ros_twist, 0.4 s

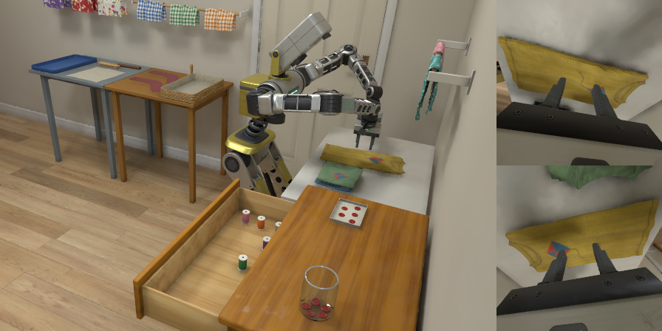R 437 117 861, -4 24 -97, -98 -19 0, 50. L 413 240 862, 5 -24 -97, 98 19 0, 50. Base. Camera 786 -1684 1644, -41 78 -46, 87 49 5

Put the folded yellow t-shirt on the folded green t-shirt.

right_twist: {linear: {x: 0.002, y: -0.009, z: -0.066}, angular: {x: 0.00, y: 0.00, z: -0.01}}
right_gripper: {position: 0.050}
left_twist: {linear: {x: 0.004, y: -0.008, z: -0.065}, angular: {x: 0.00, y: 0.00, z: -0.01}}
left_gripper: {position: 0.050}
cmd_vel: {linear: {x: 0.000, y: 0.000}, angular: {z: 0.000}}
